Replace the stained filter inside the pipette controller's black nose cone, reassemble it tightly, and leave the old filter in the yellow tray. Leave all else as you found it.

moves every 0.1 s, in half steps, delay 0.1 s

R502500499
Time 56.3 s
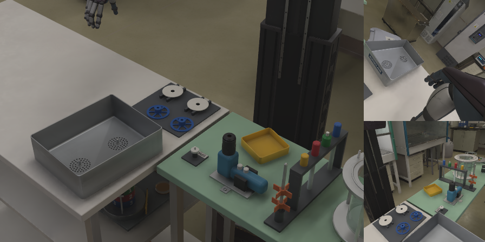C537 R443712665500600500448500415081t513490603i518589604m503590605r489590602l476588586e477633737

B502504502
B506513508
B512525517
B518537525
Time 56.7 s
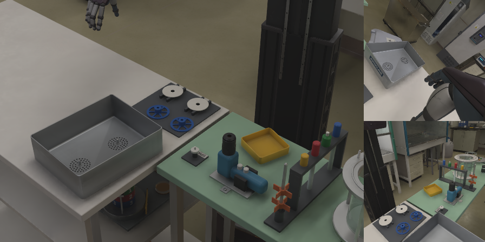C537 R445713661501600499449500414081t513490603i518589604m503590605r489590602l476588586e478633734

B523546530
R507498492 B525552534
B525554535
B525553534
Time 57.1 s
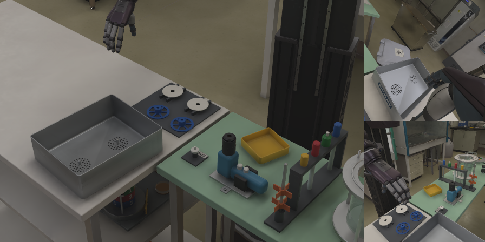C537 R463712626500600500458500409081t513490603i518589604m503590605r489590602l476588586e487633707

B524550532
R501500504 B520542528
B515532521
B510520513
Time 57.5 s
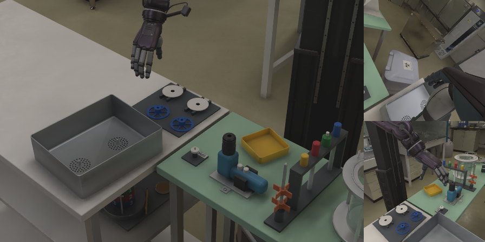C537 R484712596500600500466500406081t513490603i518589604m503590605r489590602l476588586e500633677

B504508506
hold
hold
hold
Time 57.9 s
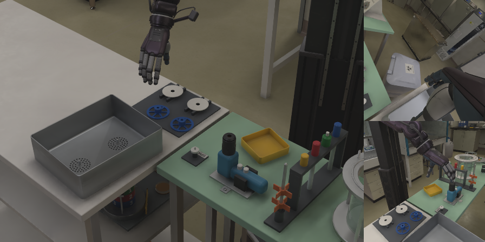C537 R487713592500600500468500405081t513490603i518589604m503590605r489590602l476588586e504633669

hold
hold
hold
hold
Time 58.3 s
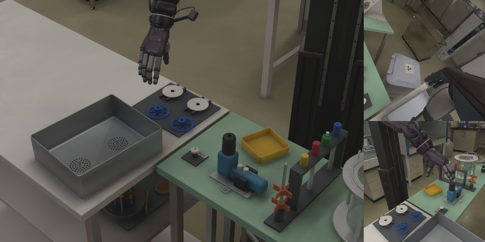C537 R487712591500600500468500405081t513490603i518589604m503590605r489590602l476588586e504633670

hold
hold
Ri501500500r500493501l500499501
Rm501500500r500468497l501483506
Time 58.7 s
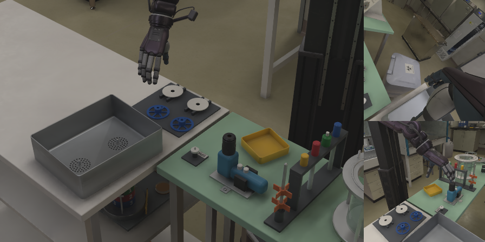C537 R487712592500600500468500405081t513490603i518589604m503590605r489589602l476588586e504633670

Ri502500500m502500500r501447476l505456499
Rr502454458l506447476
Rr502475461l504463460
Rr500496477l501487466
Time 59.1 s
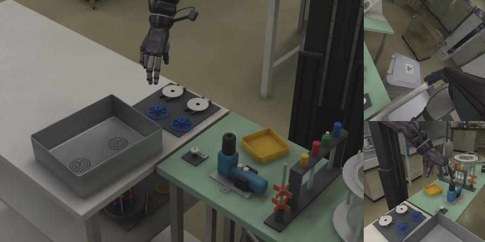C537 R487712592500600500468500405081t513490603i520589604m505590605r491535572l482537577e504633670

Rr500499493l500501485
Rr500500495l501501495
R510504495t500511501i500486501m500488500
R522510490500502500500t500512501i500485501l500500498
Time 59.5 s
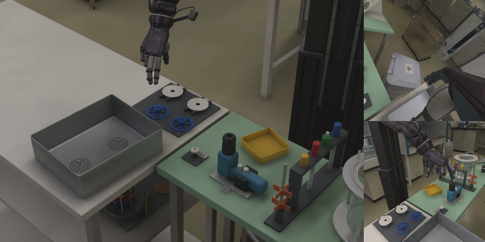C537 R487712592500600500468500405081t513490603i520589604m505589605r491534558l482533551e504633670

R539524481500508500500t500513501i500487500m500488500l500500499
R557534469500520500500t500506500i500501500m500497500
R574544462500528500500t500513500i500495500m500493499r500500498l500500499
R585548455499534502500t500505500i500496500m500495500r500500499l501500500
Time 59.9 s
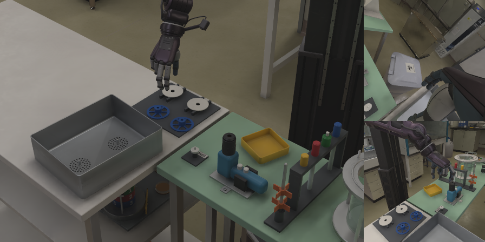C537 R495718587501600500460501408060t513503605i520576606m505577605r492534556l482533550e505646671

R590550452499534502500i500496500m500495500l501500500
R590548450499536502500t500508499i500497500m500495500
R590548452500536500500t500499500i500499500m500499500l500500501
R592548453500536500500
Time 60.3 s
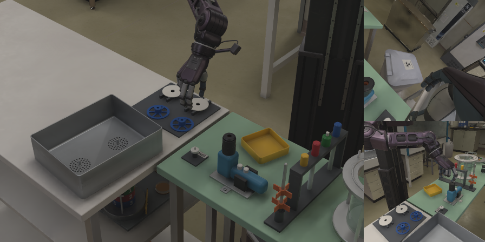C537 R512728578500600500439500421046t513512604i520570606m505570605r492534555l483533550e514675665

R580540457500530500500i500501500
R560528466500522500500e540546450
R546518472500514500500e485484447
R539518476500510500500e444436431
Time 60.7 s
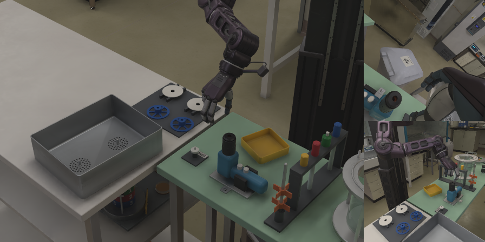C537 R527735570501600500425500434050t513508605i520571606m505571605r492534555l482533551e527692654

R529518482500512500500e431410418
R521520487502514501500e450418418
R518516489502512501500e471436429
Re489462455
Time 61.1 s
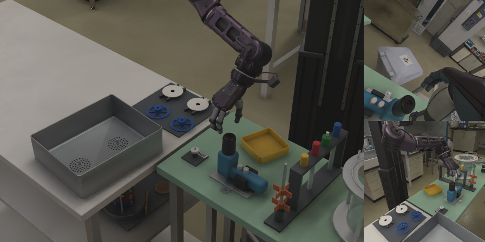C537 R532738566500600500420499440050t513508605i520571606m505571605r492534555l482533551e516678638

R509502498501502498500
hold
hold
hold
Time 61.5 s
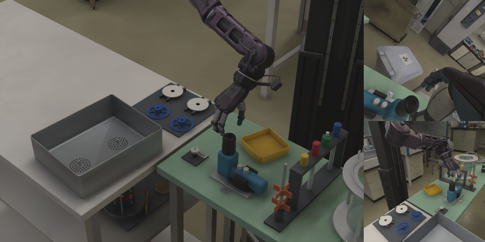C537 R533739566500600500419500442050t513508605i520571606m505571605r492534555l482533551e515674633

hold
hold
R506500500
Re497496495
hold
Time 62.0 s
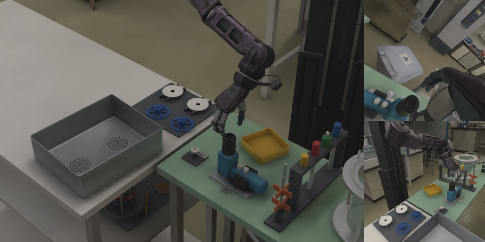C537 R533739566500600500419500441050t513508605i520571606m505571605r492534555l482533551e515674633

hold
R502498501
hold
R506500500500506500500e496478478
R506500500500516500500e493444439
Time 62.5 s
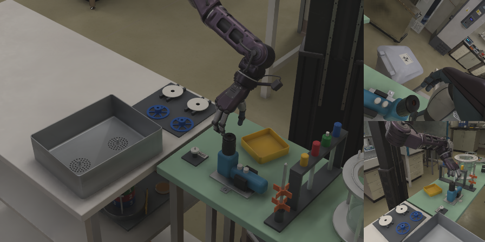C537 R533739566500600500419500441050t513508605i520571606m505571605r492534555l482533551e515673632

R502498499500526500500e495424421
R496498499500530500500e502428423
R498498501502530501500e512444433
R499498502502530501500e516454442
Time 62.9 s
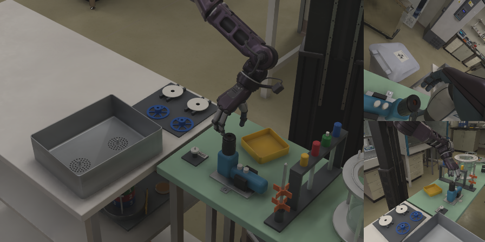C537 R534739565501600499411500454050t513508605i520571606m505571605r492534555l482533551e514661619

R501498502502542501500e525458437
R504500501500570500500e546454416
R502498501502594501500e558458413
R502496499501600502500e554470431
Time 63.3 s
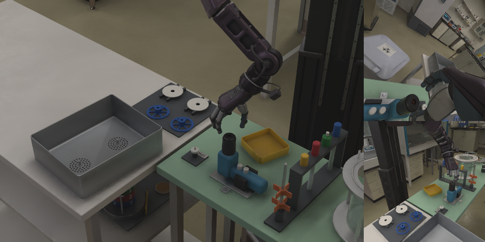C537 R533739566501600500401501484050t513508605i520571606m505571605r492534555l482533551e520652606

R504498499502582501500e541490456
R504500501500548500500
hold
hold
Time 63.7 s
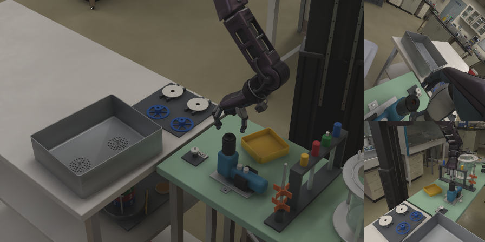C537 R533739565500600500407500537050t513508605i520571606m505571605r492534555l482533551e528649596

hold
R504510501500508500500e512500489
R501524502500518500500e519506485
R499534502500528500500e523520486
